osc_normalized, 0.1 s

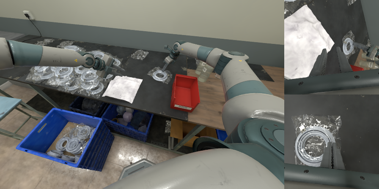R 771 -495 940, 31 14 -94, 40 -92 -1, 3. L 720 -107 1057, 28 -66 -69, 23 -65 72, 30. Camera 128 -30 1506, 60 -24 -77, -37 -93 0

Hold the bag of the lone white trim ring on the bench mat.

[0.008, 0.007, 0.000, 0.001, 0.001, 0.046, 0.95, 0.009, -0.104, -0.054, -0.022, -0.004, -0.013, 0.54]
